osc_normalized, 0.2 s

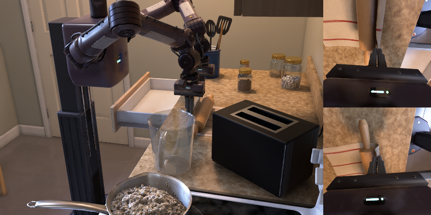R 455 -128 998, 0 0 -100, -100 4 0, 2. L 461 105 997, 0 0 -100, -100 4 0, 2. Base. Camera 695 -1361 1559, -25 88 -40, 96 26 -4

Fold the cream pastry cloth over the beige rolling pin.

[0.200, -0.008, -0.001, 0.000, 0.000, 0.000, 0.90, 0.202, -0.009, 0.007, 0.000, 0.000, 0.000, 0.92, 0.000, 0.000, 0.000]
